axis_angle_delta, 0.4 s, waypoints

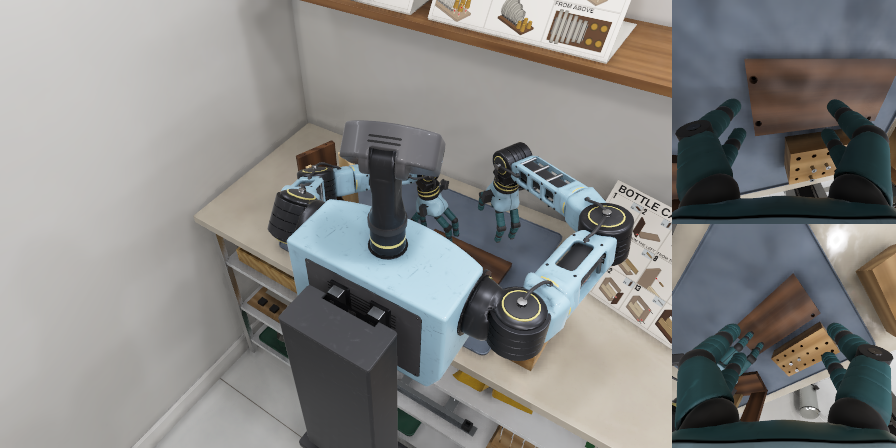R 533 -12 219, 9 10 -99, -64 -76 -13, 90, tips 19 -53 131, 19 53 131, -19 53 131, -19 -53 131. L 537 157 80, 0 -21 -98, -2 -98 21, 90, tips 19 53 131, 19 -53 131, -19 -53 131, -19 53 131. Base. Camera -510 -376 1291, 54 46 -71, 59 -80 -8

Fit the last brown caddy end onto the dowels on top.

right position: 0.2 -0.3 -9.1; rotation: 0.13 -0.05 0.99 29.6; gripper: 9.0; thumb: 0.0 0.0 0.0; index: 0.0 0.0 0.0; middle: 0.0 0.0 0.0; ring: 0.0 0.0 0.0
left position: 0.0 0.0 0.0; rotation: -0.70 -0.66 0.29 0.2; thumb: 0.0 0.0 0.0; index: 0.0 0.0 0.0; middle: 0.0 0.0 0.0; ring: 0.0 0.0 0.0
base: 0.0 0.0 0.0
